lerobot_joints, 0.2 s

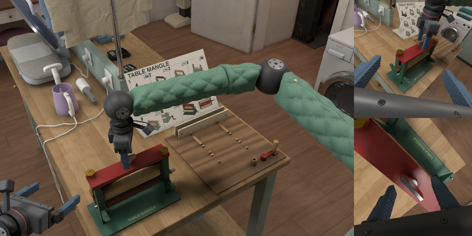R joints 102 7 -92 85 -78 90 -158, 752 214 240, -2 0 -100, -82 57 1, 62. L joints -45 83 62 119 -48 49 -40, 630 471 364, 53 -76 -37, -82 -58 0, 110. Torso joints 686. Base. Camera 1 536 1032, 65 -45 -62, -58 -81 -1
{"right_j1.pos": 101.8, "right_j2.pos": 7.0, "right_j3.pos": -92.2, "right_j4.pos": 84.6, "right_j5.pos": -77.8, "right_j6.pos": 90.5, "right_j7.pos": -157.6, "right_grip.pos": 57, "left_j1.pos": -45.3, "left_j2.pos": 82.9, "left_j3.pos": 62.4, "left_j4.pos": 119.4, "left_j5.pos": -47.5, "left_j6.pos": 49.1, "left_j7.pos": -40.3, "left_grip.pos": 100, "t1.pos": 686.3, "forward.pos": 0.0, "left.pos": 0.0, "turn_left.pos": 0.0}

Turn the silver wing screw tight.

{"right_j1.pos": 101.8, "right_j2.pos": 7.0, "right_j3.pos": -92.2, "right_j4.pos": 84.5, "right_j5.pos": -77.7, "right_j6.pos": 90.6, "right_j7.pos": -157.7, "right_grip.pos": 20, "left_j1.pos": -45.3, "left_j2.pos": 82.9, "left_j3.pos": 62.4, "left_j4.pos": 119.4, "left_j5.pos": -47.6, "left_j6.pos": 49.1, "left_j7.pos": -40.3, "left_grip.pos": 100, "t1.pos": 686.3, "forward.pos": 0.1, "left.pos": 0.0, "turn_left.pos": 0.0}
